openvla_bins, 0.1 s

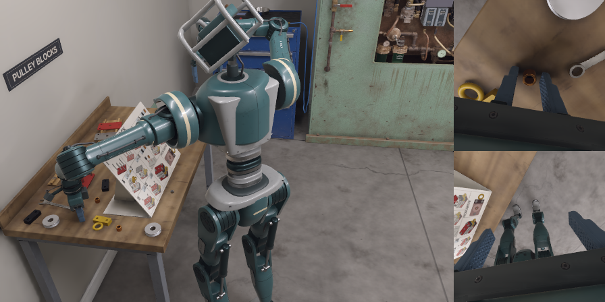R -80 -317 1721, 4 83 56, 82 -34 46, 110. L -544 240 1523, 4 83 56, -38 -50 78, 33. Base. Camera 1042, -4 -83 -56

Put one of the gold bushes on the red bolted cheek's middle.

128 128 128 128 128 128 255 128 128 128 128 128 128 22 128 128 128
